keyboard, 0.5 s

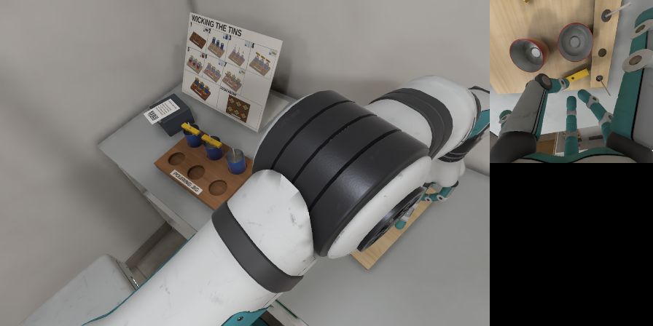R 346 593 326, -1 100 0, 94 1 -34, 22, tips 0 -19 146, 113 -36 129, 12 15 147, -11 16 146, -113 -36 129. Base. Camera 672, -10 80 60, 99 12 0

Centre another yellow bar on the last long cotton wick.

> d4 f24 s2 k1 e3
